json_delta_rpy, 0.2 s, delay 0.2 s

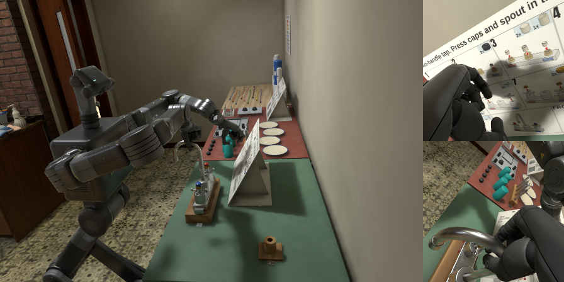R 340 147 278, 1 8 -100, 3 100 8, 0, tips 14 34 124, 17 50 125, 7 46 62, -10 43 56, -22 41 51. L 500 336 202, 0 0 -100, -93 -37 0, 18, tips 17 -24 107, 17 -70 107, 6 -43 74, -10 -40 66, -21 -39 60. Base. Camera 664 -970 747, -19 91 -36, 98 16 -11

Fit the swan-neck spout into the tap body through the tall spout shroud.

{"right": {"position": {"x": 0.0, "y": 0.9, "z": 1.4}, "grip": 0.23, "thumb": {"thumb_x": 0.2, "thumb_y": 0.9, "thumb_z": 0.3}, "index": {"index_x": 0.0, "index_y": -1.2, "index_z": 1.1}, "middle": {"middle_x": 0.0, "middle_y": -1.0, "middle_z": 5.0}, "ring": {"ring_x": 0.1, "ring_y": -1.4, "ring_z": 5.2}, "little": {"little_x": 0.5, "little_y": -0.8, "little_z": 2.8}}}
